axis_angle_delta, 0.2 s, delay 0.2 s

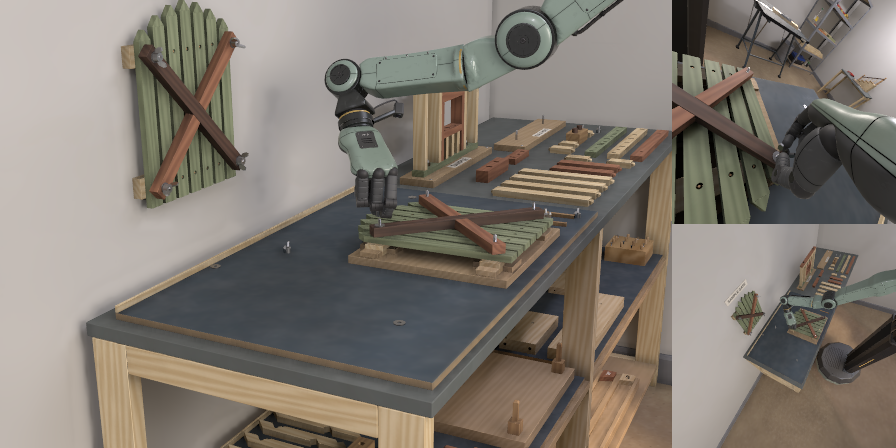R 621 140 92, 0 0 -100, -66 75 0, 2, tips 23 41 129, 25 70 130, 8 53 80, -13 50 71. Base. Camera -33 1626 580, 43 -86 -29, -90 -44 -2

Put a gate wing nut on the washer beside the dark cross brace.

position: 0.0 -0.1 -0.4; rotation: -0.61 -0.60 -0.52 0.2; gripper: 0.0; thumb: 0.0 0.3 -0.1; index: 0.0 -0.3 -0.2; middle: 0.0 0.0 0.0; ring: 0.0 0.0 0.0
